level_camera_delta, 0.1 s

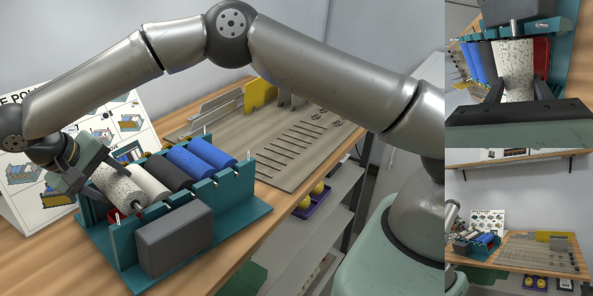R -217 446 598, 46 79 40, -60 61 -52, 55. Base. Camera 1408, 0 52 86, 100 0 0

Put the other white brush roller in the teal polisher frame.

R500504500500500500490
